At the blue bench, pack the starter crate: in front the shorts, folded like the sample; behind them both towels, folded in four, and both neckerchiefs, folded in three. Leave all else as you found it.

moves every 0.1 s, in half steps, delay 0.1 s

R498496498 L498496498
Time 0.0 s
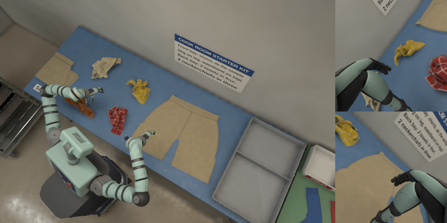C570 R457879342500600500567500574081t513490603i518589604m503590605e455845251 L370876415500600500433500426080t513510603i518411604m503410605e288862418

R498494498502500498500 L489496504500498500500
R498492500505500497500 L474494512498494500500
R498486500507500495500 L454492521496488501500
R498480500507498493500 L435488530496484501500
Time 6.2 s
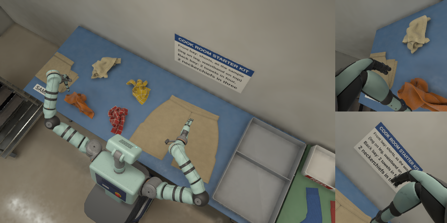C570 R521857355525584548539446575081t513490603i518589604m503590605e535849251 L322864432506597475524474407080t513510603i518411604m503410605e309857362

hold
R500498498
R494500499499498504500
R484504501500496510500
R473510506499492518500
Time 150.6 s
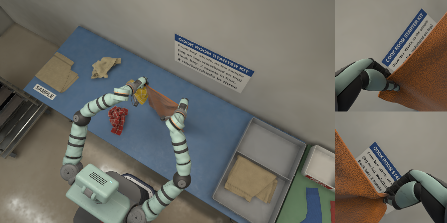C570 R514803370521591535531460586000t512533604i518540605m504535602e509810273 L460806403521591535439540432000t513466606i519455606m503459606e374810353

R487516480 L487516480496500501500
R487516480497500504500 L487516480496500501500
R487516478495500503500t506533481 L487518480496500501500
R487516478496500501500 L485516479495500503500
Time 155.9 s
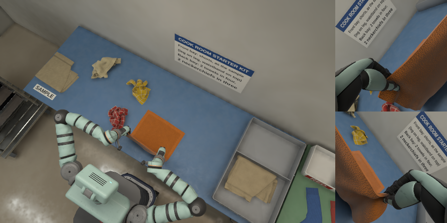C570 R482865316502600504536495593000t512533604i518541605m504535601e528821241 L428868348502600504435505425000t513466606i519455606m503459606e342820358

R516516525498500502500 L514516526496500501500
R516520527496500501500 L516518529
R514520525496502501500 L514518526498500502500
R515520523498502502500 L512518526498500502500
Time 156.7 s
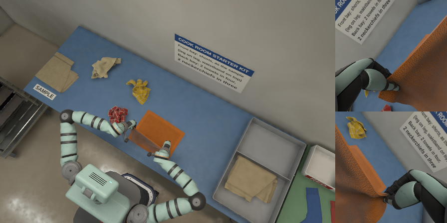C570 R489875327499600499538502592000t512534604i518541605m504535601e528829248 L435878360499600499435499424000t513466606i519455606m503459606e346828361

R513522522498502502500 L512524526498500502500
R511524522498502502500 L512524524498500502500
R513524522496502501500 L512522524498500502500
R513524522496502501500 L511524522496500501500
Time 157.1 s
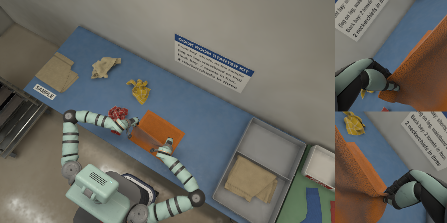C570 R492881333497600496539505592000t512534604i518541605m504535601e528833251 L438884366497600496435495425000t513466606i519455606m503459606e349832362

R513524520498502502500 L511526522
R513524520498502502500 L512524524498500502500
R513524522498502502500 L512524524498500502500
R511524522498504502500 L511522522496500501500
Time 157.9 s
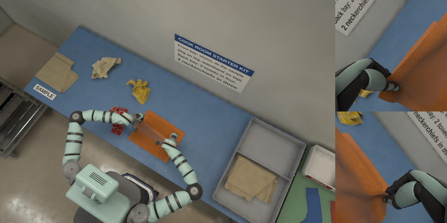C570 R498893343494599490542512590000t512534604i518541605m504535601e526840259 L443896377494599490435489425000t513466606i519456606m503459606e355841363

R511522520497502504500 L513522522496500501500
R511522520496502501500 L513520522498500502500
R511524520496502501500 L511520522497500504500i495528484
R511522520496500501500 L511520520495500503500
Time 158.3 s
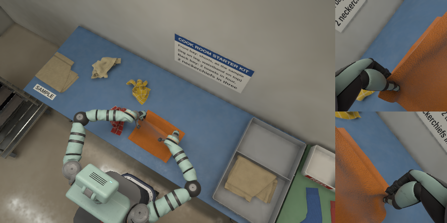C570 R501900348491599486543516589000t512534604i518541605m504535601e524845264 L446902383491599487435484426000t513466606i519456606m503459606e360845363

R511522520498500502500 L511520520496500501500
R511522520498502502500 L511520520498500502500
R511520518496502501500 L511518520498500502500
R509520518496502501500 L511518518496500501500
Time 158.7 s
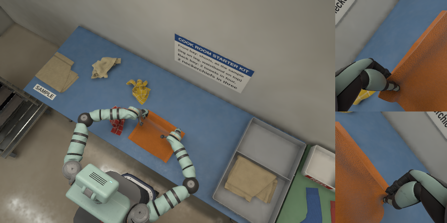C570 R503905353490598484544519588000t512534604i518541605m504535601e522848268 L449906388490598484435481426000t513466606i519456606m503459606e364848363

R509520518498502502500 L509518518496500501500
R510520516498502502500 L507518517498500502500
R510518516496502501500i495475485 L507516517498500502500
R510518516496502501500 L508516515498500502500
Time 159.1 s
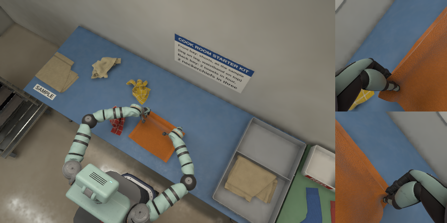C570 R506910357488597481544523587000t512534604i518541605m504535601e519851272 L451911392488597481436478427000t513466606i519456606m503459606e369852362

R508518515 L508516515498500502500
R508516513498502502500 L508514515498500502500
R508516513 L508514513498500502500
R506516513498502500500 L508514513498500502500
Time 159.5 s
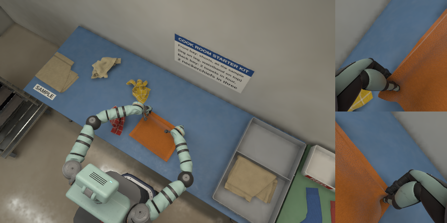C570 R508915361486597478545526585000t512534604i519541605m504535601e515854276 L453915396487597478436475428000t513466606i519456606m503460606e375855360

R506516511498502500500 L506514513498500502500
R506516511498502502500 L506512513498500502500
R506514511496502501500 L504512511498500502500
R505510509 L503510507
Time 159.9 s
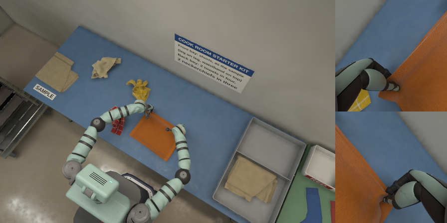C570 R510919364485596476546528584000t512534604i519541605m504535601e511857280 L455919399485596476436472428000t513466606i519456606m503460606e381858358

R501506504 L501506504500500500500
R500502500
hold
hold
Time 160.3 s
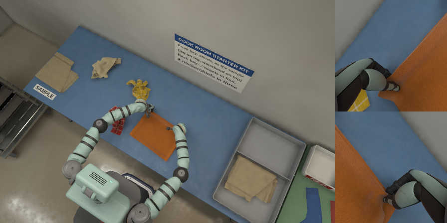C570 R511921365485596475546529584000t512534604i519541605m504535601e509859282 L456921401485596475436472428000t513466606i519456606m503460606e384859356

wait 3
Rt505529484i496479488m500499499 Lt505463480i496525487m501511493
Rt502512494i498497498m500509502 L498496498t502483493i498508496m500497498
Rt501490500i500516501m499524504 Lt500509499i499488500m500484500
Rt501480501i500522500m499528504 Lt500517499i499481499m500481500
Rt501476502i499521499m499526503 Lt501523498i499480498m500484499
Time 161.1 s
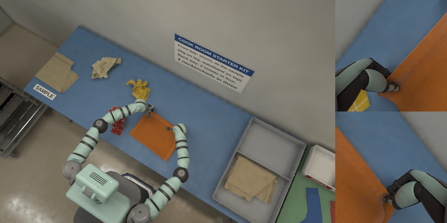C570 R511921365485596475546529584000t512535603i518546606m504541602e509859282 L456921401485596475436472428000t512466605i518453606m503454606e385859356

Ri498516497m500518500 Lt500517499i500487499m500487499
Rt500494500i499506499m500506500 Lt500507500i500495500m500493500
Ri500500501m500499500 Lt500501500i500500501m500497500
Rt500502500i501497501 Li500501500
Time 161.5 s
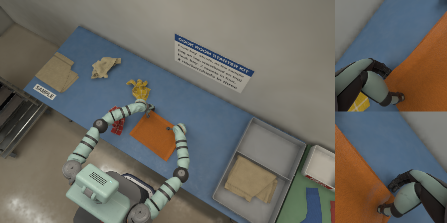C570 R511921365485596475546529584043t513513605i517567604m503568605e509859282 L456921401485596475436472428038t513487604i518435605m503436605e385859356

Rm500497500
hold
R500496498 L498496498
hold
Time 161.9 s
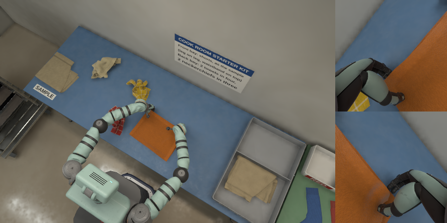C570 R511921365485596475546529584038t513514605i518564605m503564605e509859282 L456921401485596475436472428037t513486604i518436605m503436605e385859356

R502496500 L498496500
R504496501 L500496502
R502496498 L500496502
R504496499 L500496500
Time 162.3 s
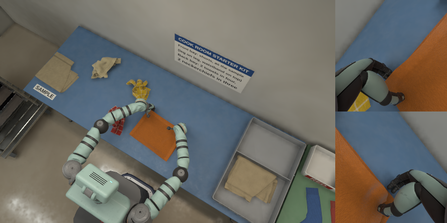C570 R512921366485596475546529584037t513514605i518564605m503564605e508859283 L456921402485596475436472428037t513486604i518436605m503436605e386859356

R504496499 L500496500
R504496501 L500496502
R506498501500500500500 L497496504
R508496501 L499494504
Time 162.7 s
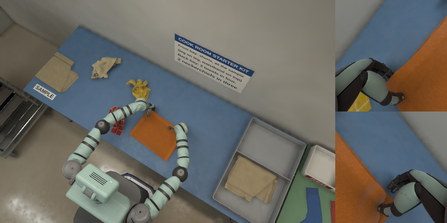C570 R513921366485596475546529584037t513514605i518564605m503564605e508859283 L457921403485596475436471428037t513486604i518436605m503436605e388859355

R510492502502500498500 L501492504502500498500
R510488500 L501488504
R512484500502500498500 L501482506504500499500
R510480502505498497500 L499478504505502497500
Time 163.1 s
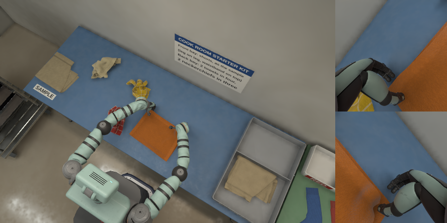C570 R516920367485596476546528584037t513514605i518564605m503564605e507859284 L458919405486596476436473428037t513486604i518436605m503436605e391859354

R504476499507496497500 L496476501505504497500
R495466495509492497500 L490468496507508495500
R487454490510488498500 L485454490507514491500
R480444485511486496500 L478442482507518491500e435474526
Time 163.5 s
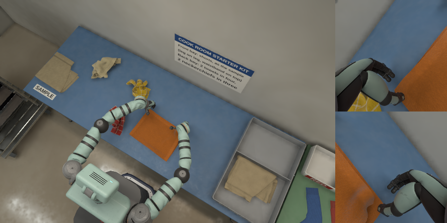C570 R516913367489598482542521588037t513514605i518564605m503564605e512856280 L457912405489598482430479431037t513486604i518436605m503436605e383856358

R476436482513484496500e529468470 L473436478507518491500
R475438480513484496500 L470438473507518491500
R473444480510484498500 L470444471507518491500
R473454482509484497500 L470456469507520491500
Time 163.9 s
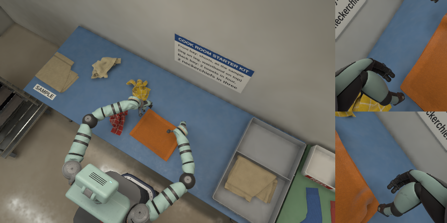C570 R512901364494599489533512594037t513514605i518564605m503564605e517850274 L452901401493599490421488439037t513486604i518436605m503436605e370850362

R475466482509484497500 L471470467505522493500
R475474482506482499500 L467480463503524494500
R475478482504482501500 L464484456501526496500
R475480480504484501500 L459484449502526498500
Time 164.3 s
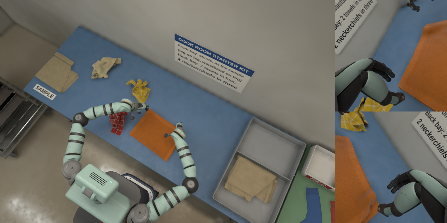C570 R506895361497600494520506598037t513514605i518564605m503564605e521847268 L445895394497600495412495453037t513486604i518436605m503436605e357848363

R473480480502484498500 L454486442502526498500
R473482478502482498500 L451488438500526498500
R473484478504482499500 L448488433501526496500
R473488478504484499500 L445490427501526496500
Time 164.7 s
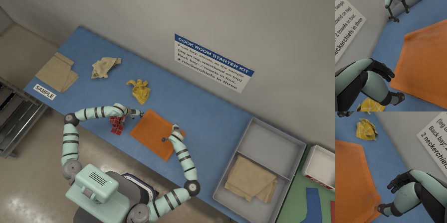C570 R501891356498600497507503600037t513514605i518564605m503564605e524846264 L435893381498600498404497471037t513486604i518436605m503436605e343847362

R469490477504484499500 L442492420502528498500
R473492480502484500500 L447496427502524498500
R480494483502488500500 L458496443500518500500
R488496488502492500500 L474498461498512500500
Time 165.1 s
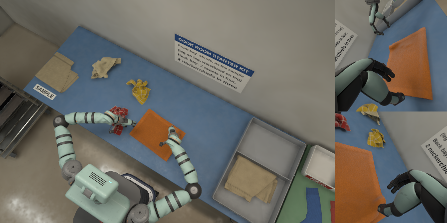C570 R495890352500600499496501600037t513514605i518564605m503564605e525846261 L424892366500600501401500489037t513486604i518436605m503436605e329846359

R495498495
L499498496
hold
hold
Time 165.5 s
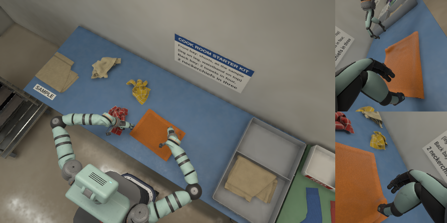C570 R494890351499600500493500600037t513514605i518564605m503564605e526846260 L422892363500600500400500493037t513486604i518436605m503436605e325845357

hold
R507502507498506500500
R515508519494512501500
R526514530490520502500
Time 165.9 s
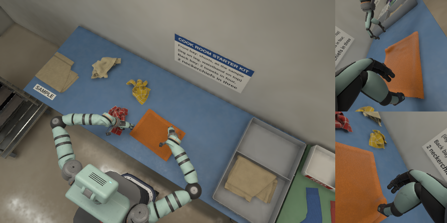C570 R495890353499600499496501600037t513514605i518564605m503564605e525846261 L422892362500600500400500493037t513486604i518436605m503436605e325845357

R531520537488526502500
R533522537488528502500
R531522535486528502500
R527524533486528500500
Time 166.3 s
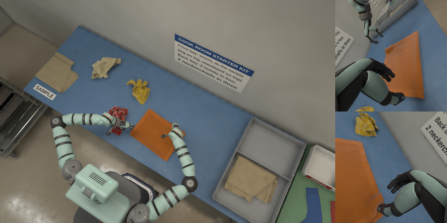C570 R502895361495599489515512598037t513514605i518564605m503564605e521847269 L422892363500600500400500493037t513486604i518436605m503436605e325845357

R526524530488528500500
R524524526488528502500
R521526521488528502500
R516528517488528502500
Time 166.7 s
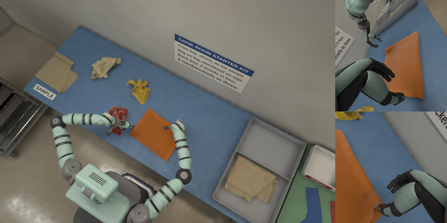C570 R507901367490597479535523591037t513514605i518564605m503564605e513849280 L422892363500600500400500493037t513486604i518436605m503436605e325845357

R512526512488528500500
R509526507488528500500
R505526505488526502500
R502530500492516501500
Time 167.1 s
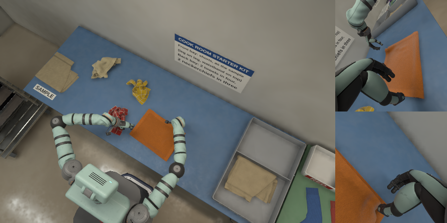C570 R510909371482594471554534577037t513514605i518564605m503564605e500852290 L422892363500600500400500493037t513486604i518436605m503436605e325845357

R499536496
R499538494
R499534492
R497528491
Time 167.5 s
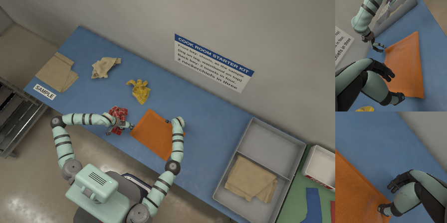C570 R509916371482594471556534575037t513514605i518564605m503564605e497855292 L422892363500600500400500493037t513486604i518436605m503436605e325845357

R495520491
R494508489
R492500485
R487496480
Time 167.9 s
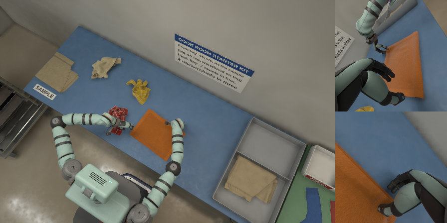C570 R508921369482594471556534575037t513514605i518564605m503564605e499858290 L421892363500600500400500493037t513486604i518436605m503436605e325845357

R486496474
R486496474e525492484
R488496476
R491496480
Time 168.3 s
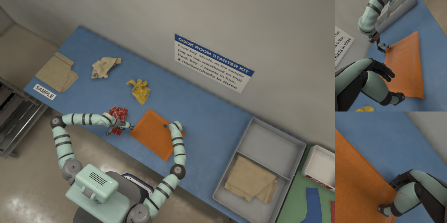C570 R505921365483594471556534576037t513514605i518564605m503564605e505857286 L422892362500600500400500493037t513486604i518436605m503436605e325845357

R496496485
R502492488
R504488490
R507482491
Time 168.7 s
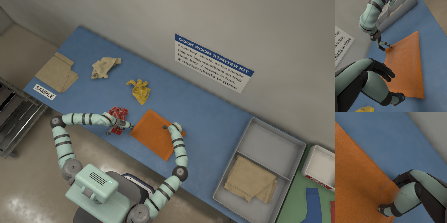C570 R505920362482594471556534575037t513514605i518564605m503564605e508855283 L422892363500600500400500493037t513486604i518436605m503436605e325845357

R510478489
R510476489
R512478488
R514482488
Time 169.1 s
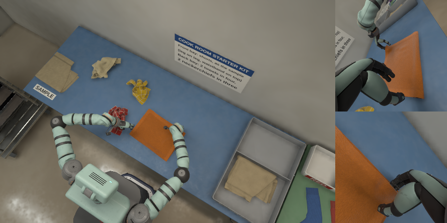C570 R507916360482594471556534575037t513514605i518564605m503564605e510854282 L422892363500600500400500493037t513486604i518436605m503436605e325845357

R518484489
R524486488
R526488490
R525488494
